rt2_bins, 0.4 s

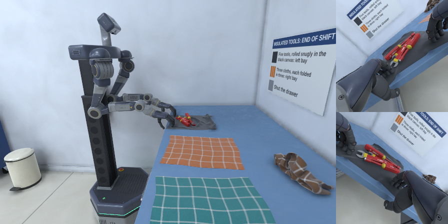R 433 -90 824, 33 7 -94, 94 7 33, 49, tips 15 15 124, 21 79 125, 4 81 125, -13 80 122, -28 81 110. L 431 101 824, 35 -6 -94, -93 7 -35, 47, tips 15 -16 124, 21 -78 126, 4 -79 125, -13 -78 122, -27 -80 109. Base. Camera 587 -1226 1282, -12 95 -30, 99 12 -4

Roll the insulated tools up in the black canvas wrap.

0 127 128 128 128 125 128 164 129 139 127 128 124 128 128 127 128 128 124 128 128 124 128 127 128 128 127 126 128 148 128 125 128 128 132 128 128 130 128 128 131 128 128 130 128 128 128 128
